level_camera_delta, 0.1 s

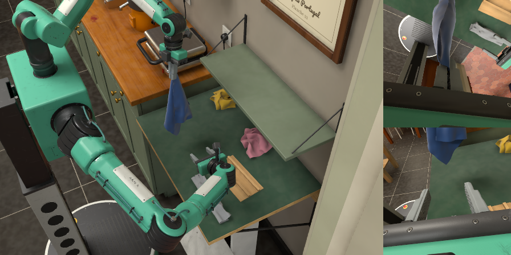R -32 1311 1104, -43 37 82, 89 1 46, 60. L -128 1073 1301, -9 98 -19, 68 -8 -73, 2. Base. Camera 1504, -4 72 69, 100 5 0

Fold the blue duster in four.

R500500500 L499501501495483504498 B500500500
